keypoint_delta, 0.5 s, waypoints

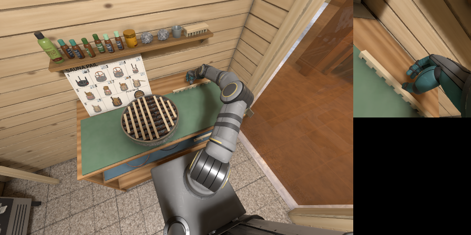R 89 636 722, -7 99 12, -43 -14 89, 19, tips 13 24 105, 20 55 105, 6 55 105. Base. Head -22 56. Camera 721, 0 83 55, 100 0 0

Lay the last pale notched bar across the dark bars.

R511524511499499505505500498t500500500i500500500m500500500 B500499500
